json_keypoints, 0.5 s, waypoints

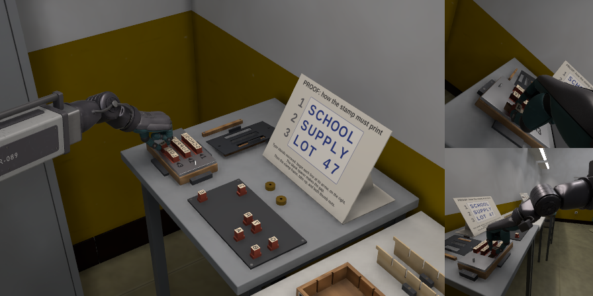R 623 297 55, 20 4 -98, 97 15 21, 0, tips 16 37 121, 16 63 122, 7 33 70, -8 28 65, -17 31 57. Base. Camera 237 -1026 963, 32 76 -56, 91 -41 -4
{"arm": {"points": [598.1, 291.6, 172.9, 612.9, 295.3, 53.4, 632.2, 298.2, 57.6], "thumb": [15.9, 37.1, 121.2], "index": [15.9, 63.2, 122.1], "middle": [6.9, 32.6, 70.2], "ring": [-7.9, 28.4, 64.9], "little": [-16.5, 31.0, 56.6]}, "base": [0.0, 0.0, 0.000]}

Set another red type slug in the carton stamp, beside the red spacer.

{"arm": {"points": [627.9, 295.1, 168.4, 617.8, 295.9, 48.4, 638.1, 298.9, 48.4], "thumb": [16.0, 45.7, 118.1], "index": [17.9, 50.6, 119.3], "middle": [6.8, 32.7, 70.2], "ring": [-8.2, 28.4, 63.4], "little": [-16.0, 31.0, 57.6]}}
